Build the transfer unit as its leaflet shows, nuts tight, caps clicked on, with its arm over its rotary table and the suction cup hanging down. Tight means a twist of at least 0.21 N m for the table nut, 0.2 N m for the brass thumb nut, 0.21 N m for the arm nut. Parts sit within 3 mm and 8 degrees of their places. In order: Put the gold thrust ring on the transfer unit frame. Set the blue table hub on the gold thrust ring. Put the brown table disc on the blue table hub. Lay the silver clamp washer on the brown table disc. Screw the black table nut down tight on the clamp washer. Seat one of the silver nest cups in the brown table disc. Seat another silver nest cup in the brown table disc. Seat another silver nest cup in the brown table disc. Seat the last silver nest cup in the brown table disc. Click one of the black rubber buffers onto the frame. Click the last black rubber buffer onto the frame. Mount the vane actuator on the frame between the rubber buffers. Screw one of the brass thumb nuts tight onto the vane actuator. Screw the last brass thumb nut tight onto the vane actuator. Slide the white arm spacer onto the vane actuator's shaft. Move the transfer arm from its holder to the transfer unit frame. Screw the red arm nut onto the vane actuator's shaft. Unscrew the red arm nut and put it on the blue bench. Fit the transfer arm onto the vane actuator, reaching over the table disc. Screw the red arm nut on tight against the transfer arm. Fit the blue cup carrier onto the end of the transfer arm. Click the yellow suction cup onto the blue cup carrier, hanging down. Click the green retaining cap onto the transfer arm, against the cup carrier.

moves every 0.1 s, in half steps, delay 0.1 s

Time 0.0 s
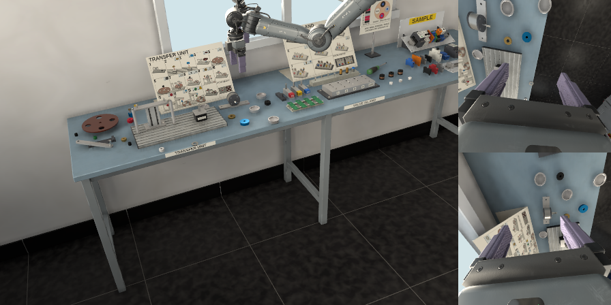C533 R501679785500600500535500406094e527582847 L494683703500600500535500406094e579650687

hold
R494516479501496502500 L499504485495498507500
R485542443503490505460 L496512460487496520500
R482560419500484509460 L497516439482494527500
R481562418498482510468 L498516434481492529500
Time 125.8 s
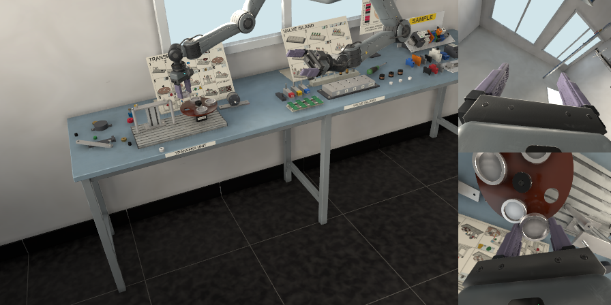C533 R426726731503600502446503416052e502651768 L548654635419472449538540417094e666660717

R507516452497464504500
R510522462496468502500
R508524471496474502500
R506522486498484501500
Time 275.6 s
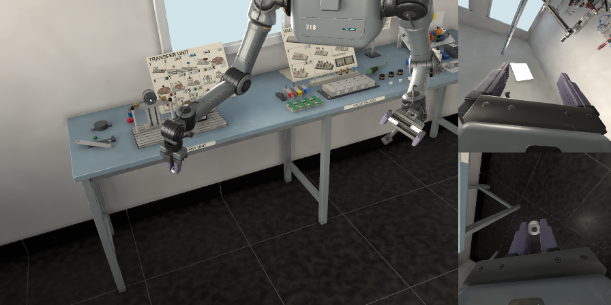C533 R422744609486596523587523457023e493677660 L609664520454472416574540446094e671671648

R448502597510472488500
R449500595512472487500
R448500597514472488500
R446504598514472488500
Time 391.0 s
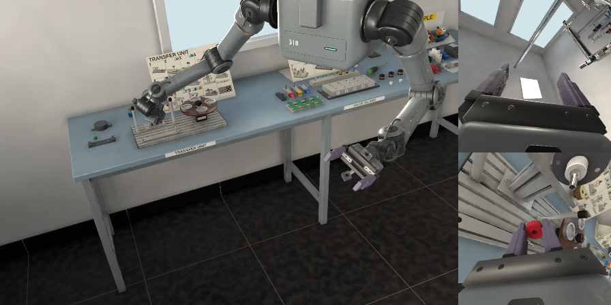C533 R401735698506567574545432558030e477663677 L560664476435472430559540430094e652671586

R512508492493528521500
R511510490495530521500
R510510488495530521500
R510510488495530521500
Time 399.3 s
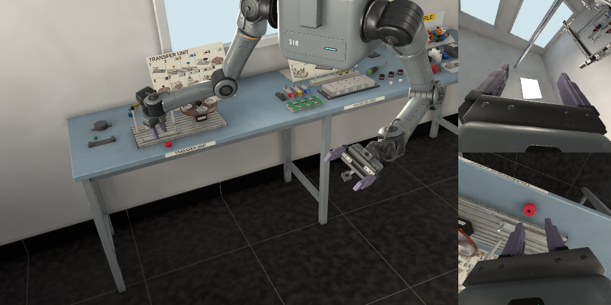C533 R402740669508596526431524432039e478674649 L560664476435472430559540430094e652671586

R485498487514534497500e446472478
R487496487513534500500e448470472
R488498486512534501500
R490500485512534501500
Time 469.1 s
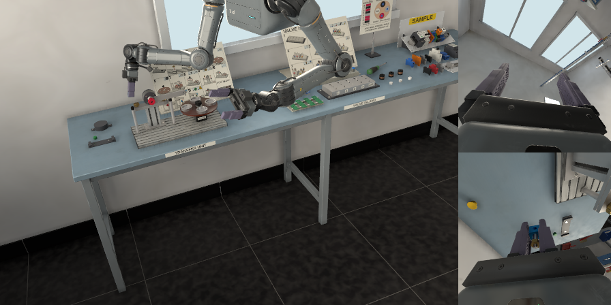C533 R359722745480595476527482405020e455680733 L476664583419472449538540417094e593671665

R543450488504534504500
R547454486504534507500
R549460487501534511500e570514546
R552464483499534512500e569510548
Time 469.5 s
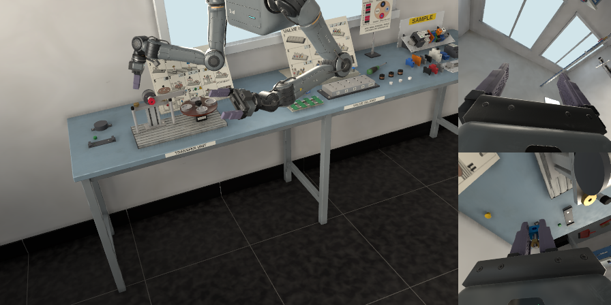C533 R369712742469594485502485401020e470684741 L476664583419472449538540417094e593671665

R553466480496532509500e565506555
R553472476491532504500e552500555
R548476471487532502500e539498556
R540480469486532498500e520496557
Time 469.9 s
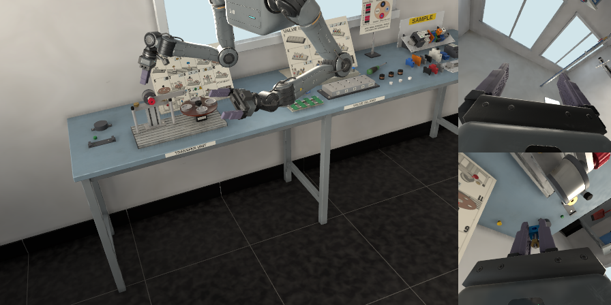C533 R381705736461592489478479405020e482685754 L476664583419472449538540417094e593671665

R537486466483532493500e501494555
R530488461483530488500e483494551
R530492456485528483500
R535496449486528480500
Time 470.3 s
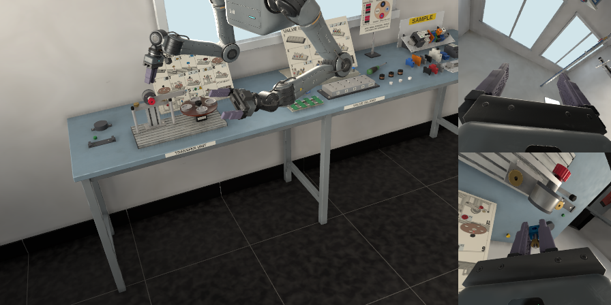C533 R388703728466593487455472415020e480683767 L476664583419472449538540417094e593671665

R542500441487526478500
R554510433488526479500
R563520429488528481500
R572530433492530479500
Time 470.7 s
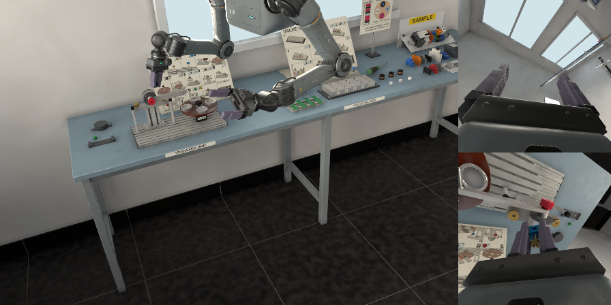C533 R400705714477596484434473430020e475682773 L476664583419472449539540417094e593671665

R576534442495530480500
R580540458499530480500
R582542472502530481500
R580538489506530481500
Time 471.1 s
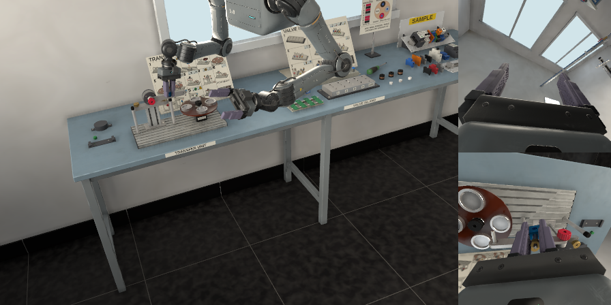C533 R417713704488598487417483448020e473680777 L476664583419472449539540417094e593671665

R576530505511528481500
R563518522514524484500
R549508536515520486500
R527504531509512491500
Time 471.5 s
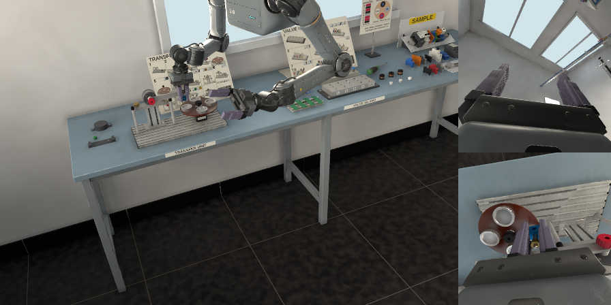C533 R431718708499600498407498463020e469677785 L476664583419472449538540417094e593671665

R504502518
R497500508
hold
hold
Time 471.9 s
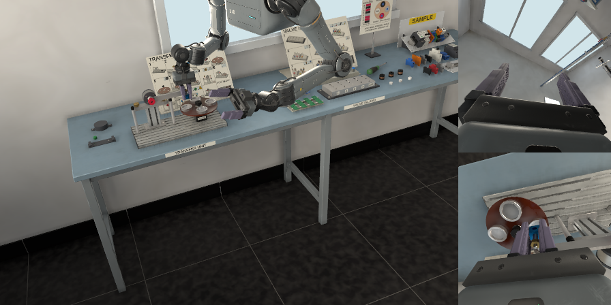C533 R432718711500600500406500465020e470676786 L476664583419472449538540417094e593671665

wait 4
R499500498
hold
hold
hold
R501500502
R499498507
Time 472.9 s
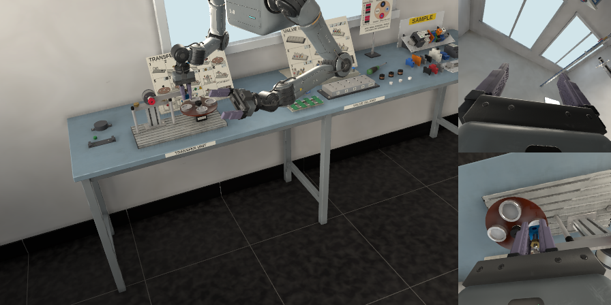C533 R432718711500600500406500465020e470676786 L476664583419472449538540417094e593671665

R496498511502500499500
R496498511
R496500511e495494507
R496500511e497494508
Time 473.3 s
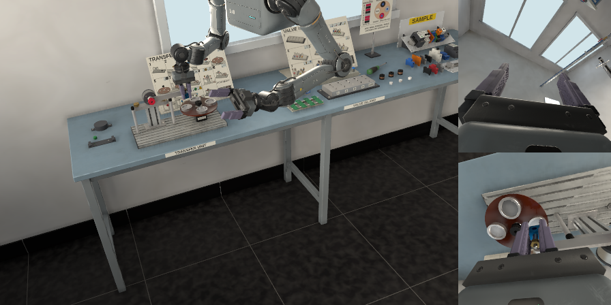C533 R431718713500600500406500465020e470676787 L476664583419472449538540417094e593671665

R495500512e504498507
R496500511
R496500511
R496500511
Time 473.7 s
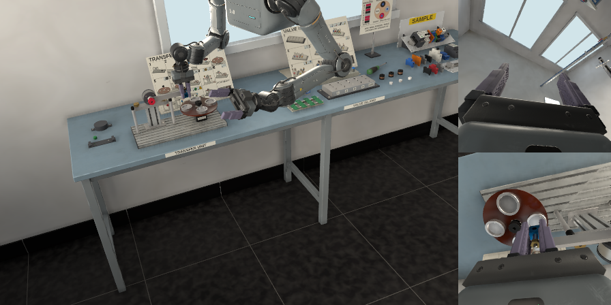C533 R430718715500600500406500465020e471675788 L476664583419472449538540417094e593671665

R496500511
R496500511501500502500
R496500511
R496500511
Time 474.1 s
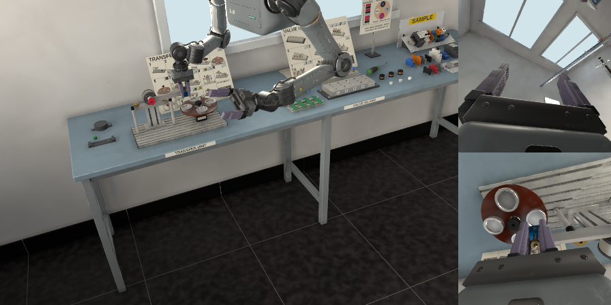C533 R429718718500600501406500465020e472675790 L476664583419472449538540417094e593671665

R497500508
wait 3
R500500500500500500509
R502502499
hold
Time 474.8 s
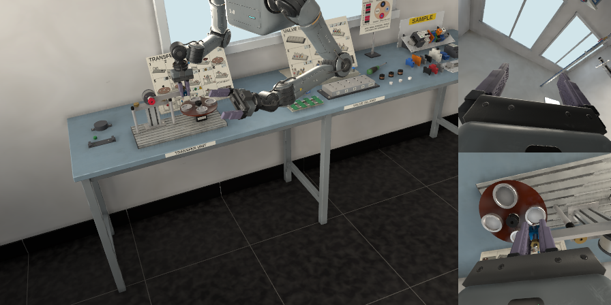C533 R429718719499600501406500465020e472675790 L476664583419472449538540417094e593671665

hold
hold
hold
hold
R502502499499500498522
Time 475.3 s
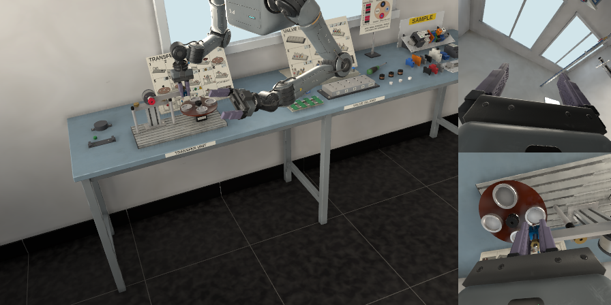C533 R429718719499600501406500465020e472675790 L476664583419472449538540417094e593671665

hold
R500500500500500500500
hold
hold
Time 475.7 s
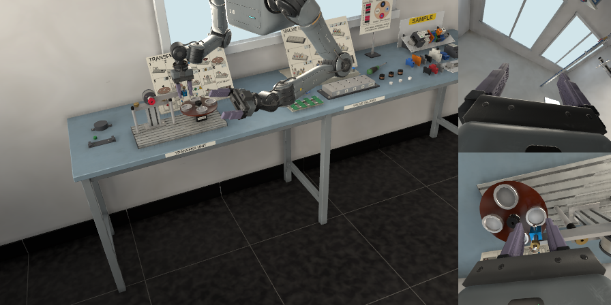C533 R429718719500600500406500465042e473675790 L476664583419472449538540417094e593671665

hold
R504486485
R509470469
R505466462
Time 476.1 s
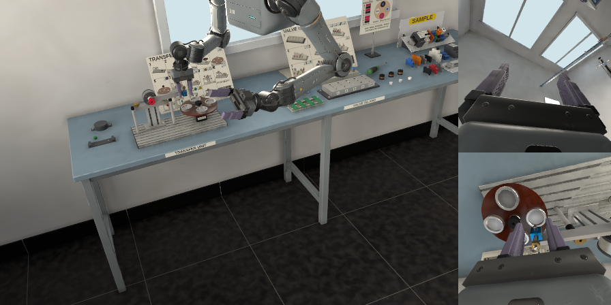C533 R430715715500600500406500465042e469675789 L476664584419472449539540417094e593671665

R499468458
R485474452499500503500
R467480452497500508500
R444490468496500518500
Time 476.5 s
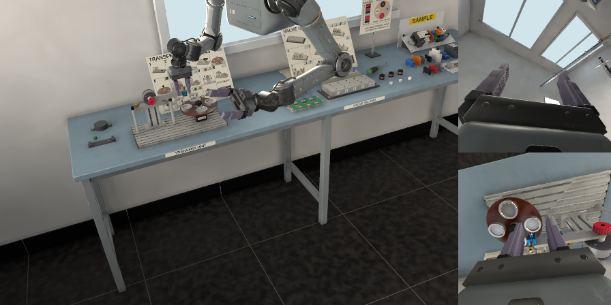C533 R427709706497600500406497465042e460676783 L476664583419472449539540417094e593671665

R425498488494498528494
R413496510495498530500
R410488525498498528500
R408480544503500523500
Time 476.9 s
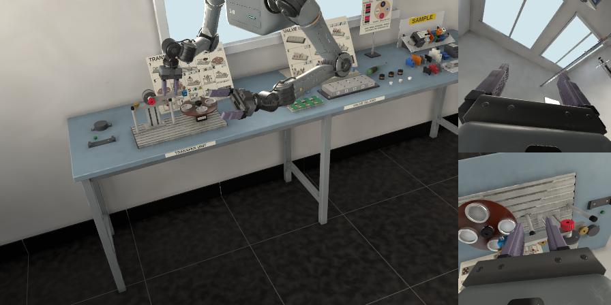C533 R409708706477597497410477464036e457675784 L476664583419472449538540417094e593671665

R407474560508500521500
R413478572512500516500
R418486577517502512500
R417502575521504505500
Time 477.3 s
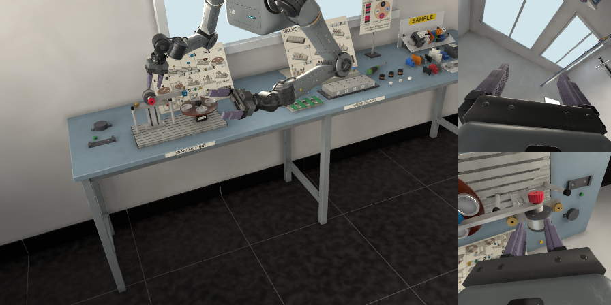C533 R389704721465594505413470462036e454672788 L476664584419472449538540417094e594671665

R413514568521504503500
R414532556520504499500
R416546546519502493500
R418556541516500488500
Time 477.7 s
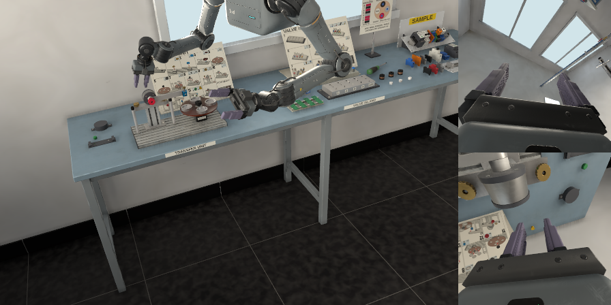C533 R370710734467592520411477460036e450674782 L476664584419472449539540417094e593671665

R422562541511498486500
R432568547505496484500
R443570555502492481500
R453570563497488481500
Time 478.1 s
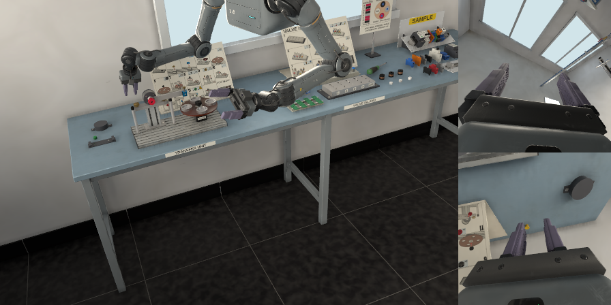C533 R355724745479595524410491457036e447678766 L476664583419472449539540417094e593671665

R464568572493486481500
R477566579490484480500
R486564583487482482500
R494562586483480484500
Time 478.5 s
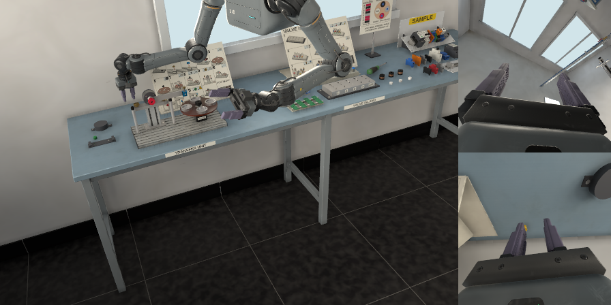C533 R349739762491598515415501447036e443677756 L476664583419472449539540417094e593671665

R502558584479480486500
R507546568481484489500
R508532547487488493500
R507518528494492496500
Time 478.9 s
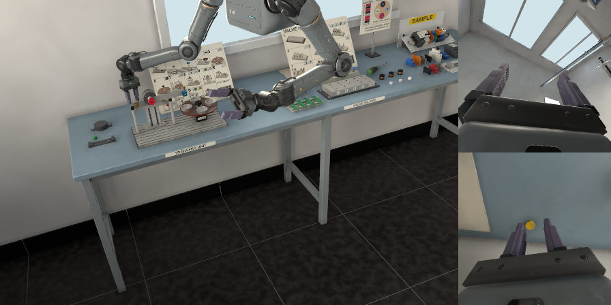C533 R350749777499600502423501436036e436674757 L476664584419472449538540417094e594671665

R503508514497496499500
R501504506
hold
hold
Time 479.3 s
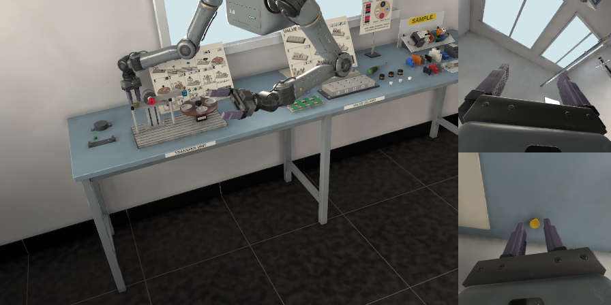C533 R350751779500600500424500435036e435674757 L476664583419472449538540417094e593671665

R500514500
R500530500
R500536500
R500532500
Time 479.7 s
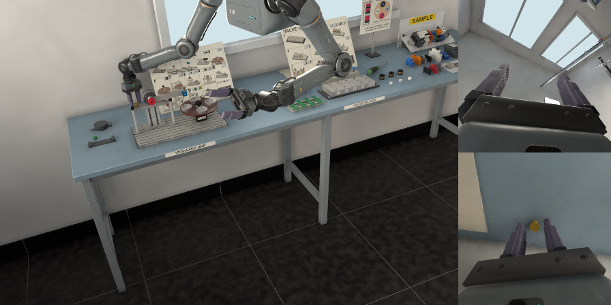C533 R350756779500600500424500435036e433672758 L476664583419472449538540417094e593671665

R500520500
R498510501
R498506501
R500502500
